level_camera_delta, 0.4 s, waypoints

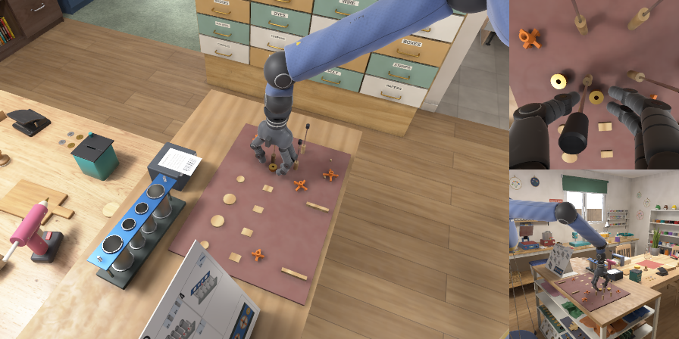R 75 866 739, 0 100 1, 86 1 -51, 47, tips 0 -36 176, 15 34 178, -15 34 178. Base. Camera 909, 2 77 63, 100 -2 0

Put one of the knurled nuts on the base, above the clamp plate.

R500507500500500500485t500507499i500494499m500494499
